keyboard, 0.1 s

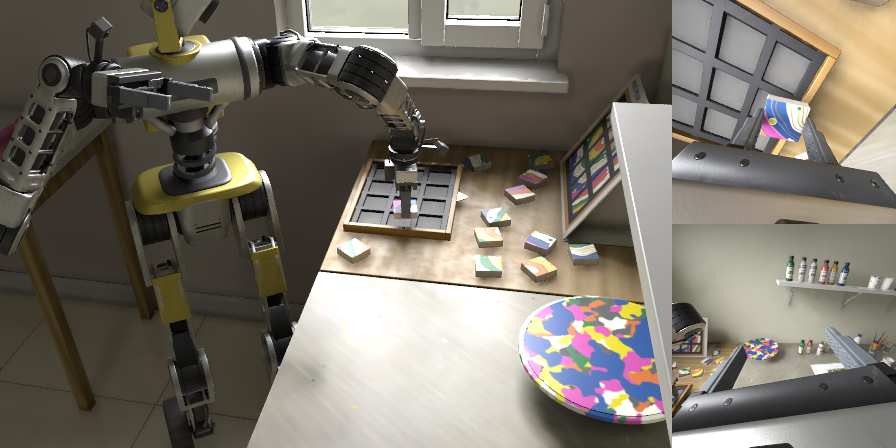R -245 414 962, 94 7 -34, -31 -31 -90, 110. L 109 879 1367, 0 100 0, -1 0 -100, 53. Base. Camera 946, -3 56 83, 100 6 0

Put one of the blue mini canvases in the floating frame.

L> a3 w6 q4 x3
